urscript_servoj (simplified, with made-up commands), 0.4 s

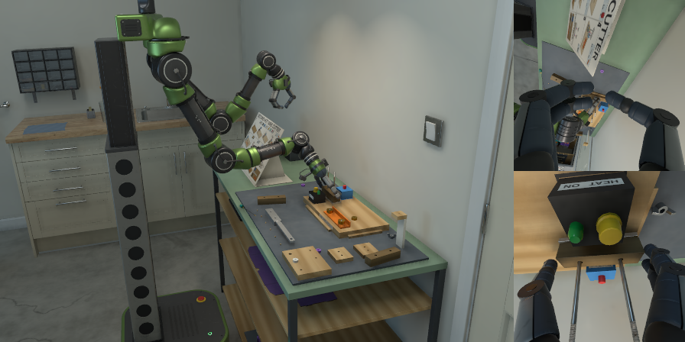R joints -9 19 79 -45 -79 -69, 687 -209 76, 49 1 -87, -2 100 0, 126, tips 0 -72 146, 12 70 147, -12 70 147. L joints -10 33 114 -12 -108 -160, 604 134 358, 3 -12 -99, 97 26 0, 15, tips 0 16 130, 12 -15 131, -12 -16 130. Torso joints 705. Base. Camera -39 -1781 778, 24 91 -34, 96 -27 -3
right: servoj([-0.1648, 0.3257, 1.3809, -0.7840, -1.3846, -1.2106])
right: rq_move(1)
right: set_thumb([0.000, -0.072, 0.146])
right: set_index([0.012, 0.070, 0.147])
right: set_middle([-0.012, 0.070, 0.147])
left: servoj([-0.1759, 0.5762, 1.9977, -0.2011, -1.8815, -2.7882])
left: rq_move(225)
left: set_thumb([0.000, 0.016, 0.130])
left: set_index([0.012, -0.015, 0.131])
left: set_middle([-0.012, -0.016, 0.130])
set_torso([0.705])
set_base([0.000, 0.000, 0.0000])

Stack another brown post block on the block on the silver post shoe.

right: servoj([-0.1644, 0.3428, 1.5249, -0.7689, -1.5000, -1.3246])
right: set_thumb([0.000, -0.073, 0.145])
right: set_index([0.012, 0.071, 0.147])
right: set_middle([-0.012, 0.071, 0.147])
left: rq_move(224)
left: set_index([0.012, -0.016, 0.130])
set_base([0.000, 0.000, -0.0001])
